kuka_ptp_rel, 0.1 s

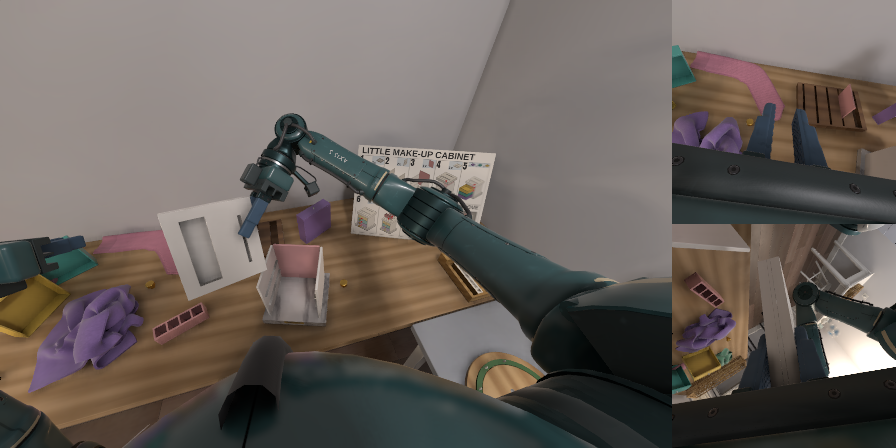R joints 69 7 -55 63 -66 99 135, 438 69 290, -59 59 -55, -80 -40 44, 24. L joints 18 15 27 133 33 -101 169, 465 354 301, 83 -8 -56, -10 -100 0, 20. Torso joints 455. Base. Head -15 44. Camera 109 -21 586, 69 -19 -69, -26 -97 0

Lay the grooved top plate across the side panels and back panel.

R: GRIP(0.0)
L: PTP_REL {A1 -0.05, A2 0.46, A3 0.30, A4 -0.13, A5 2.08, A6 -0.18, A7 -1.81}
L: GRIP(23.6)
